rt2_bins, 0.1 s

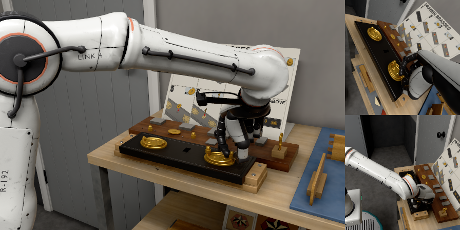R 563 -202 51, 0 0 -100, 85 52 0, 0, tips 14 56 154, 35 75 157, 9 64 99, -14 59 88, -31 58 79. Base. Camera -158 -458 471, 80 47 -37, 50 -87 -3

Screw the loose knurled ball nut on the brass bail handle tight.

0 128 128 128 128 128 128 255 129 128 127 127 128 127 128 128 128 128 128 128 128 128 128 128 128 128
